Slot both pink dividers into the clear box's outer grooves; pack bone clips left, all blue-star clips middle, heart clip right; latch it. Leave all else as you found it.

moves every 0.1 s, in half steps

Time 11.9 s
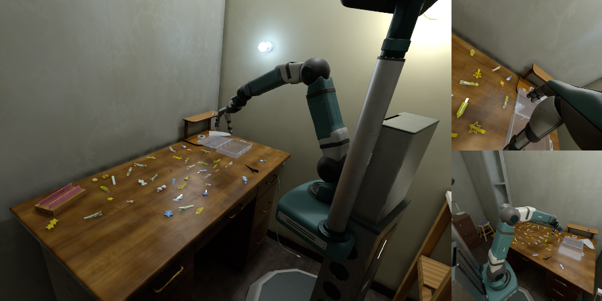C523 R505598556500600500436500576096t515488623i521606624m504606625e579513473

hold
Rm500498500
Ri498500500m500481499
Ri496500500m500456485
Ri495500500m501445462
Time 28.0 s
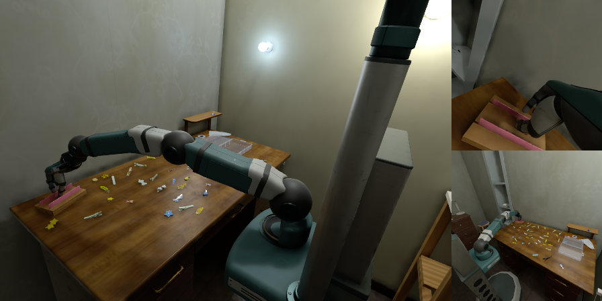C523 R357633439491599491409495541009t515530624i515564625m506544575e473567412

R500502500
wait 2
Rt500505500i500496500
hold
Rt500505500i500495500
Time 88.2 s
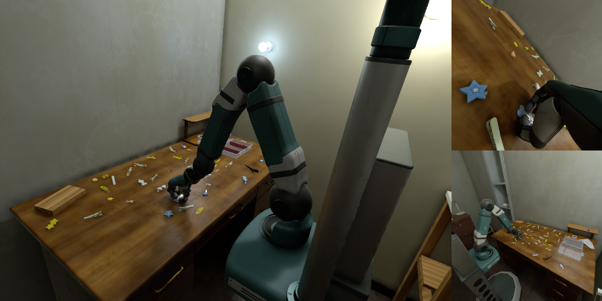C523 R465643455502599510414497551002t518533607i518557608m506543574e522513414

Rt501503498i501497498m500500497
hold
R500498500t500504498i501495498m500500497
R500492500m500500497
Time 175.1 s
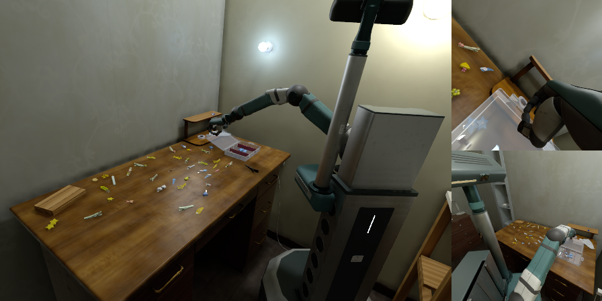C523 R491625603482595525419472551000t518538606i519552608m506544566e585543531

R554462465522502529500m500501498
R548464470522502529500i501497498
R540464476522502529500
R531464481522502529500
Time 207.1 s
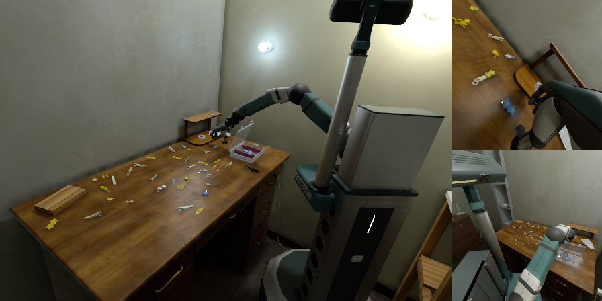C523 R500635595504599512413497549029t516516608i516576608m507544574e586541530

R503504495t500503498i500499499m500500499
Rt500502500i500496500m500499500
R500500500500500500500t500502499i501494499
R500500500m500500501
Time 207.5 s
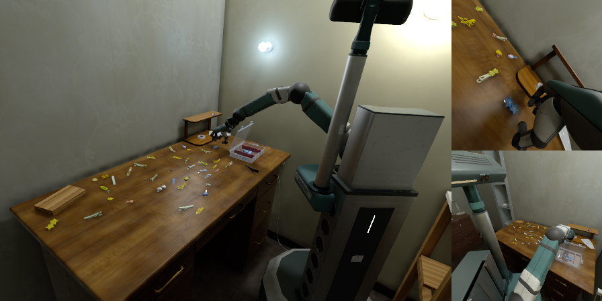C523 R500635594504599513412497548021t516521607i517571608m507543574e586541529

Rt500502500
hold
R496502495500498500500t500501499i500498499m500500499
R488508489500496500500t501502500i499500500m499500500
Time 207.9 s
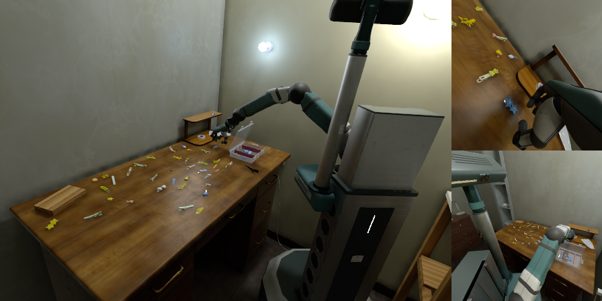C523 R500635594504599513412497547018t516523606i517569607m507544575e586541529

R479514481500494500500t500501500i500498500m500500499
R475522477501494502500t500501500i500501500m499500500
R476526478501494502500i500501500m500500501
R486526486m500500501
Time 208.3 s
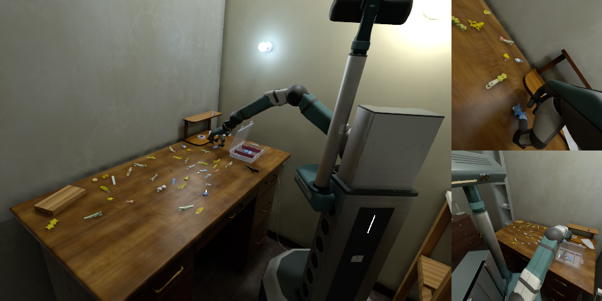C523 R495640590503599514410497544016t517525606i517569607m506544574e583544528

R493520495
R499516498
R499512498
R500508500
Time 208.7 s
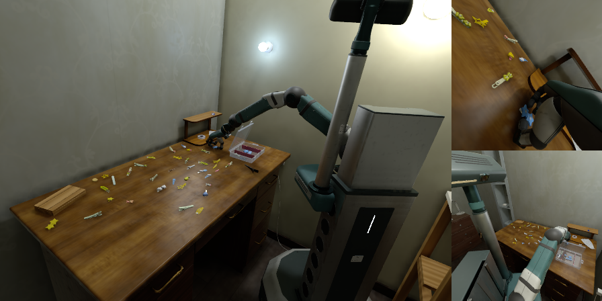C523 R494643589503599514410496543016t517525606i517569607m506544575e582546529

R500504500
hold
R502502499
hold
Rt501499501
Rt501504501i500495501
hold
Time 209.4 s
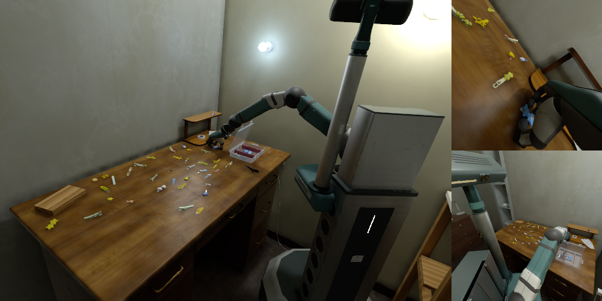C523 R495643589503599514410496543016t517526606i517569608m506544575e582546529

Ri501495500
Rt501503500i501495500
Rt500502500i500495500
Rt500499500i500495500
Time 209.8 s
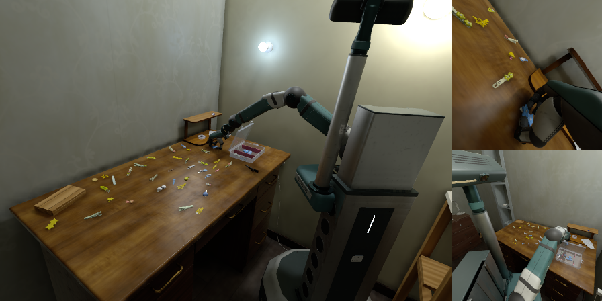C523 R495643589503599514410496543008t517530606i518562608m506544575e582546529

Rt500496500i501495500
Rt500499500i500499500
Rt500503499i500499499m500500498
Rt500505498i500498498m500500497
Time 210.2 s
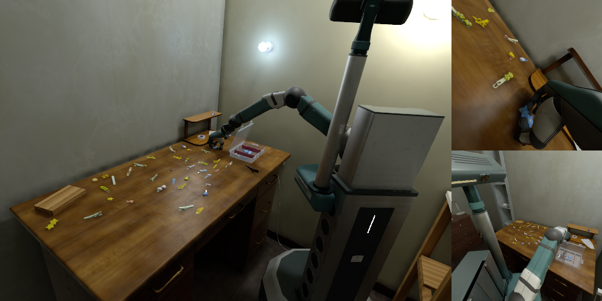C523 R495643589503599514410496543008t517529606i518560607m506544574e582546529

R501500502t501504499m500500497
R501494502i501496499m500500497
R500486500t500502500m500500497
R500480500t500503499i501495499m500500497
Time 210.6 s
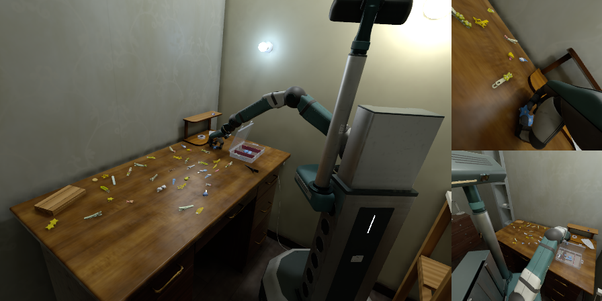C523 R495642589503599514410496543004t518532606i519558607m506544570e582545529

R500472500m500500497
R500466500t499501499i500498499m500500497
R500464500
R500472500i500498499
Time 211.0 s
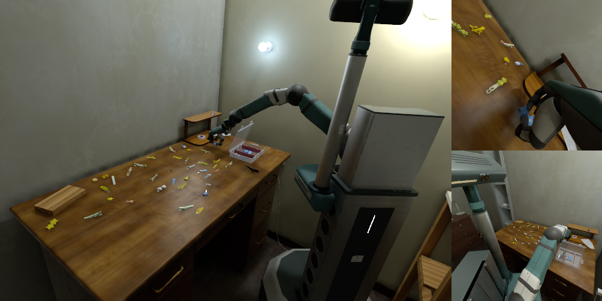C523 R495636589503599514410496543004t518532606i519558607m506544567e583542528

R498480501
hold
Rm500500501
hold
hold
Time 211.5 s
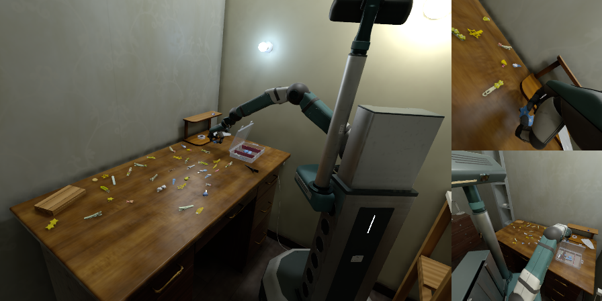C523 R494634589503599514410496543004t518532606i518558607m506544567e584541527

R503478500
R502452499
R500420500
R502402499
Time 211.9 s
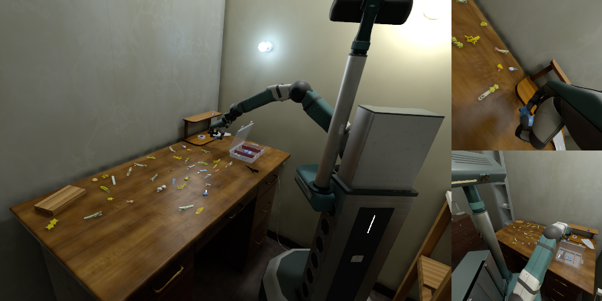C523 R494625589503599514410496543004t518532606i518558607m506544567e586537526

R515394495
R532398488499502498500
R554412480497504500500
R572426473497506500500
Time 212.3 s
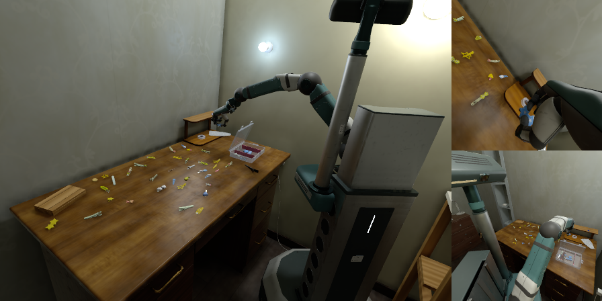C523 R500605587503599514411497545004t518532606i518558607m506544567e594527520

R586442469497508500500
R593452468496508498500t500502499i501497499
R598462467496510498500m500500499
R599466465496510498500t500503498i501496499m500501498
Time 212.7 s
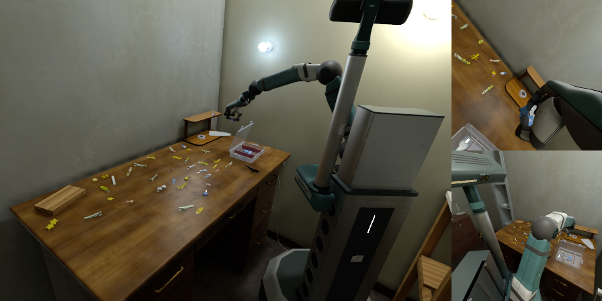C523 R519594580503599512413497550004t518532607i519558607m506544567e609514511

R601468464496510498500
R601470464495510497500m500501497
R602484466495512497500i500496498
R598504467495512497500
